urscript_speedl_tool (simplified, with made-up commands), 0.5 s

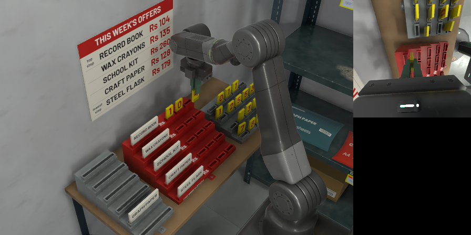R 69 929 1195, 1 100 0, 76 -1 -65, 7. Base. Camera 1129, 0 67 75, 100 0 0

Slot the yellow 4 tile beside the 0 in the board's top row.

speedl(in_tool([-0.027, -0.041, 0.010, 0.00, 0.00, 0.00]), a=5)
rq_move(255)
set_base([0.000, 0.000, 0.000])
